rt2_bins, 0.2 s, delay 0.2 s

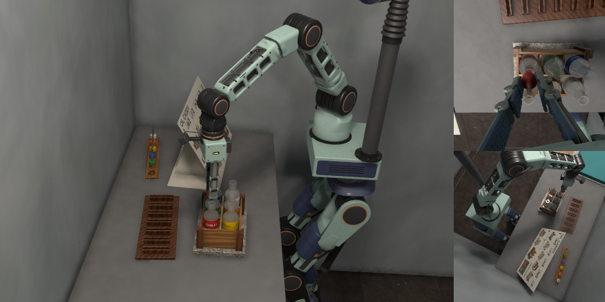R 424 391 215, -1 0 -100, 27 -96 0, 24. Base. Camera 347 1666 1110, 3 -86 -51, -100 -5 4

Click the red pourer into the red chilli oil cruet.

0 128 128 119 128 128 128 253 128 128 128
